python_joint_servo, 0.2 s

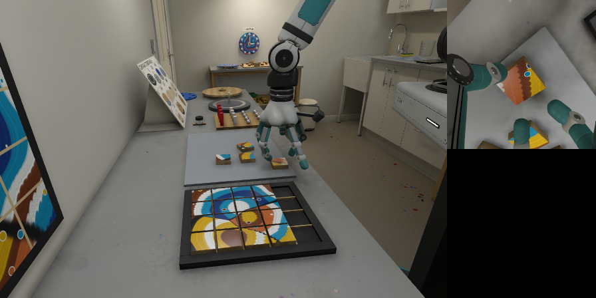R joints -5 23 127 1 30 -10, 469 41 52, 0 0 -100, 96 26 0, 56, tips 0 -35 147, 113 -37 129, 21 30 147, -21 29 147, -113 -37 129. Torso joints 710. Camera 451 714 364, 23 -88 -41, -97 -24 -4
arm.servo_j([-0.095, 0.409, 2.212, 0.010, 0.523, -0.180])
arm.gripper.move(0.056)
arm.move_thumb(0.000, -0.035, 0.147)
arm.move_index(0.113, -0.037, 0.129)
arm.move_middle(0.021, 0.030, 0.147)
arm.move_ring(-0.021, 0.029, 0.147)
arm.move_little(-0.113, -0.037, 0.129)
torso.move(0.710)

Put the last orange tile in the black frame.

arm.servo_j([-0.098, 0.411, 2.212, 0.003, 0.519, -0.172])
